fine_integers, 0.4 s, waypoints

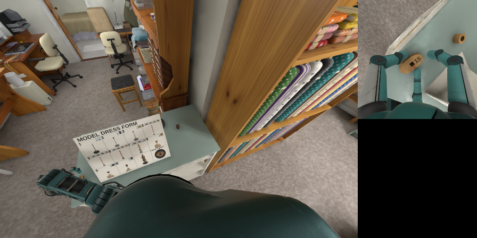R 465 427 803, 40 -9 -91, 25 -95 20, 50, tips 0 -33 153, 29 17 153, -29 17 153. Base. Head -24 52. Camera 98 -31 1543, 56 -25 -79, -41 -91 0
46470,42684,80292,29033,4318,5880,4969,0,-3297,15281,2892,1670,15279,-2863,1653,15275,0,0,0,-4211,9101

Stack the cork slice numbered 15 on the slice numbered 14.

46471,42620,80077,29012,4324,5849,4038,0,-3026,15185,2633,1535,15180,-2604,1519,15173,-3,0,-1,-4212,9101
